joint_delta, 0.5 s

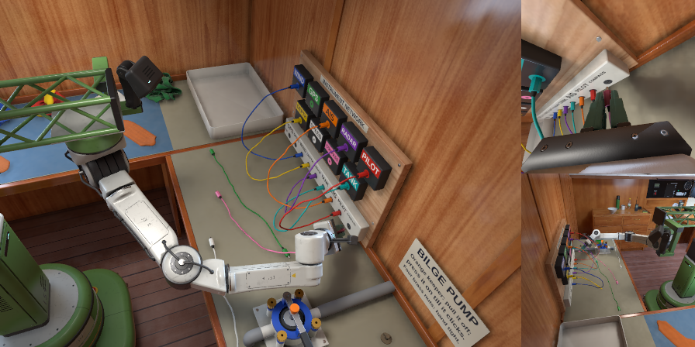R joints 72 74 -84 62 -61 47 -14, 965 -295 930, 74 40 -54, 0 -81 -59, 14. Torso joints 332. Base. Camera 453 -827 1865, 28 64 -71, 94 -34 5

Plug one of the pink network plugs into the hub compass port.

R459473493470491467488486
